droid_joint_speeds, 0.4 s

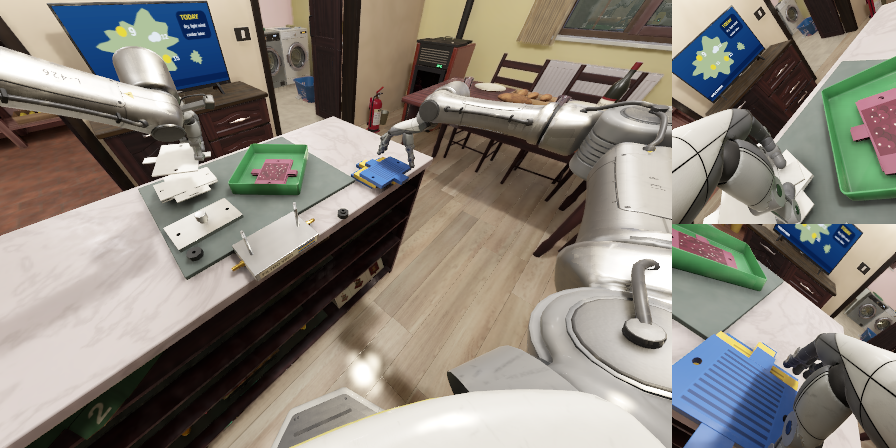R joints 70 78 -69 89 95 -47 2, 731 -445 68, 1 1 -100, 91 40 1, 104, tips 8 -12 132, 25 114 134, 6 114 135, -11 115 130. L joints 118 46 -122 94 78 -45 83, 785 140 156, 3 4 -100, -100 -6 -3, 10, tips 17 -33 123, 18 -69 124, 7 -49 68, -11 -46 61. Torso joints 625. Base. Head -19 46. Camera 133 -27 465, 66 -22 -72, -32 -95 0

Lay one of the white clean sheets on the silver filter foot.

[0.00, 0.00, 0.00, 0.00, 0.00, 0.00, 0.00, 0.00, 0.000, 0.000, 0.000, 0.000, 0.000, 0.000, 0.000, 0.000, 0.000, 0.000, 0.000, 0.000, 0.10, 0.26, 0.05, 0.66, -0.37, 0.22, -0.07, 1.00, -0.002, -0.005, 0.000, 0.000, 0.003, -0.002, 0.000, 0.000, -0.002, 0.000, 0.000, 0.000, 0.001, 0.000, 0.000, 0.000, 0.00, 0.00]
